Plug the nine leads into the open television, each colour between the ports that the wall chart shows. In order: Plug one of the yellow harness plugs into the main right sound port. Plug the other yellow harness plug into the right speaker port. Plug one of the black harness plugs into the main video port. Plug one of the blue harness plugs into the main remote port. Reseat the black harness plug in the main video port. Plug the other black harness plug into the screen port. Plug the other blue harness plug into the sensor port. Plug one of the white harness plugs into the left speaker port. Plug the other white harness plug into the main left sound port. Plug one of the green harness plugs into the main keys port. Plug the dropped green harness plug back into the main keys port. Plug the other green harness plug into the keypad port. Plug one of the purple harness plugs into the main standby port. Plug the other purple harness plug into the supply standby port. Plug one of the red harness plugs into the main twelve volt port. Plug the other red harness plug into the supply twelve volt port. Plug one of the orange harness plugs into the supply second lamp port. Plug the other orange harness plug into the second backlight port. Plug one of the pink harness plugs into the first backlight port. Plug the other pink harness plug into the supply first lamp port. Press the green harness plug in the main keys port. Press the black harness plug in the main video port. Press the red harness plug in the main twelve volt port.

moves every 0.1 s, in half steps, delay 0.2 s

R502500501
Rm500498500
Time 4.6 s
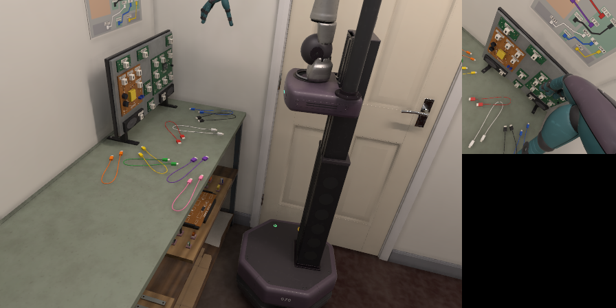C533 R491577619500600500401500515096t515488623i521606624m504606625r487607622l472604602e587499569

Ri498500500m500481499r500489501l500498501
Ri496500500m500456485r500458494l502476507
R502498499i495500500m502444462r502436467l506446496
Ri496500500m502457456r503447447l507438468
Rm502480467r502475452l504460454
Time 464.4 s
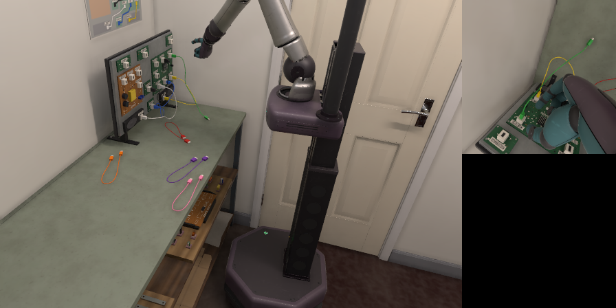C533 R467615664424515564532594516017t515524624i515569625m507544574r490540566l479539560e528524565

R550468491508462472500
R550474491510462472500
R546480493510460472500
R542486494510460472500
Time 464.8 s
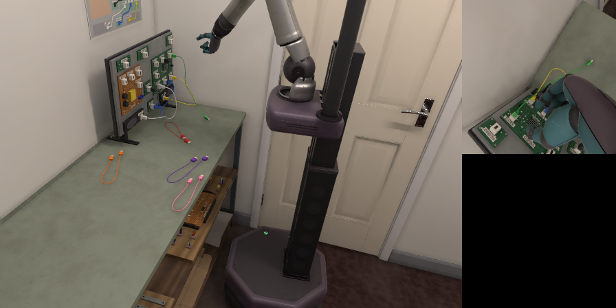C533 R473610661416524548540587528017t515524624i515569625m507544574r490540566l479539560e534521562

R539490497508460472500
R537498497508460472500
R533504499506460471500
R530512497506458471500
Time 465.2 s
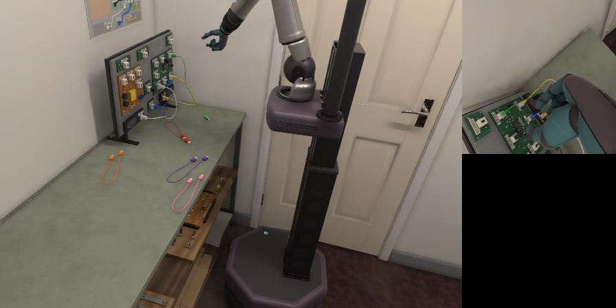C533 R480608659411535530546578542017t515524624i515569625m507544574r490540566l479539560e539519562

R527518498506458471500
R524526497506458471500
R522532498504458472500
R519540501504458472500
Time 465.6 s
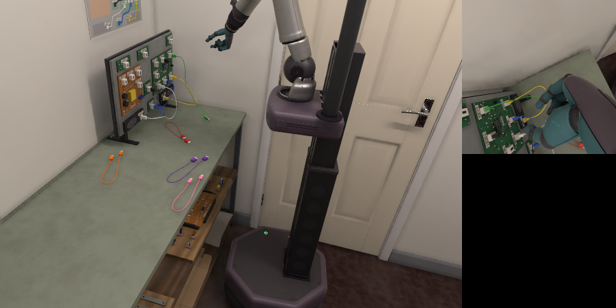C533 R484611658413549511546569556017t515524624i515569625m507544574r490540566l479539560e539519565

R517548501504458472500
R513556500502458472500
R511562501502460472500
R509570502502460472500
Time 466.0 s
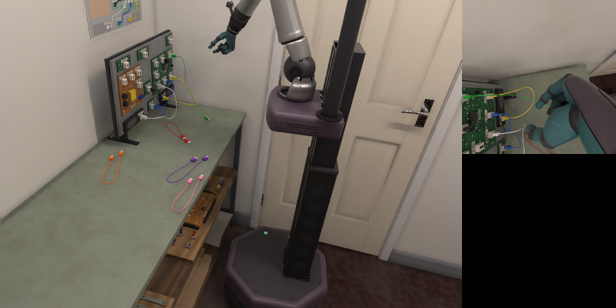C533 R487618658422562493542561568017t515524624i515569625m507544574r490540566l479539560e535521570

R507578502502458472500e465530552
R504586501500458473500
R501592502498458473500
R499600502498458473500
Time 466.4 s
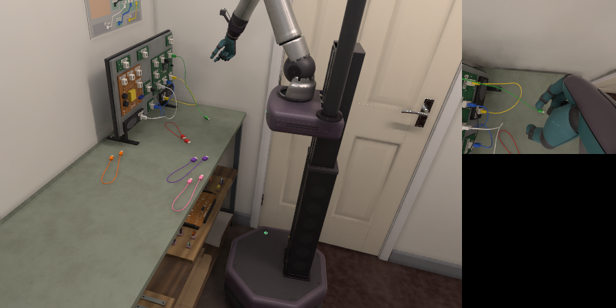C533 R489630657436573477534554577017t515524624i515569625m507544574r490540566l479539560e530526578

R495608504498458471500
R492616502498458471500
R490624503498460471500
R489632503496460474500
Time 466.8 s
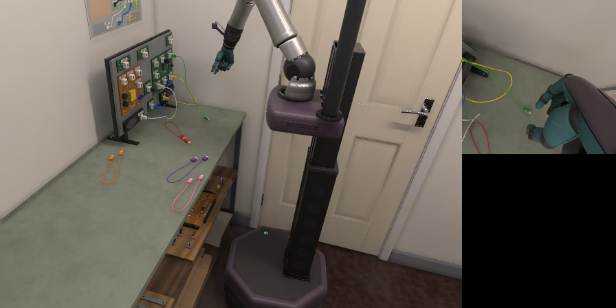C533 R489647657456582463523551583017t515524624i515569625m507544574r490540566l479539560e521536588

R486638502496460474500
R484640501494462475500
R484642501495464476500
R487632498496470478500
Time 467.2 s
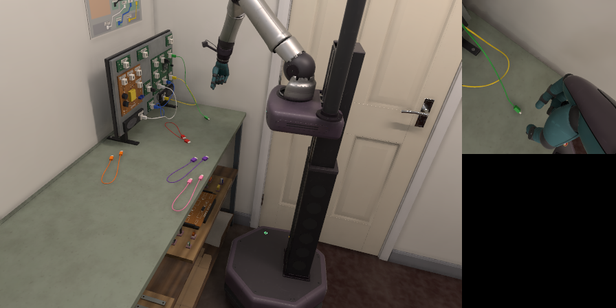C533 R487669658478586453511550586017t515524624i515569625m507544574r490540566l479539560e511551597

R493616496497478484500
R498584492499486490500
R502548493
hold
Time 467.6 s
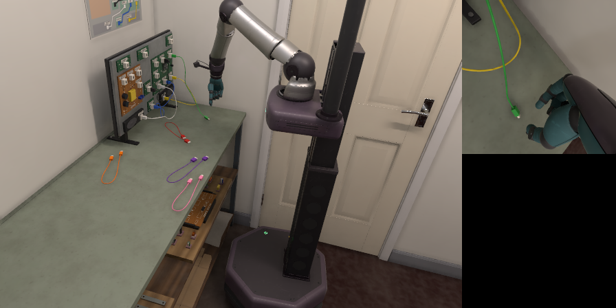C533 R486690657496586448503552585017t515524624i515569625m507544574r490540566l479539560e504568602

hold
hold
hold
R494504495503502489500t500497500i500503500
